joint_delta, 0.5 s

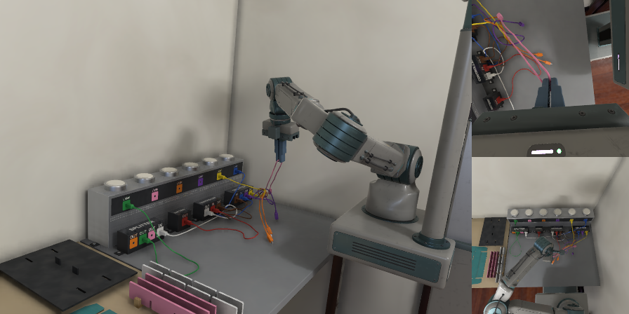R joints -85 76 -113 123 57 94 52, 395 109 303, -2 -19 -98, -99 12 0, 2. Torso joints 586. Camera -155 1229 573, 53 -82 -22, -83 -55 8

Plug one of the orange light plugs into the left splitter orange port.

R482502497495499510520498
